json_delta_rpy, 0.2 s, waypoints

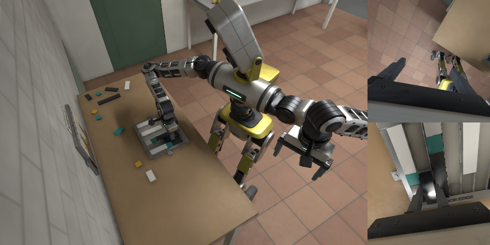R 317 -219 43, 0 0 -100, -31 -95 0, 29. L 301 349 377, 0 0 -100, 0 -100 0, 110. Base. Camera 757 368 975, -44 -48 -75, -69 72 -5

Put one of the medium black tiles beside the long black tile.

{"right": {"position": {"x": 2.2, "y": -0.4, "z": -8.0}, "rotation": {"roll": 0.0, "pitch": 0.0, "yaw": 0.5}, "grip": 0.17}, "left": {"position": {"x": -0.1, "y": 0.0, "z": 0.0}}}
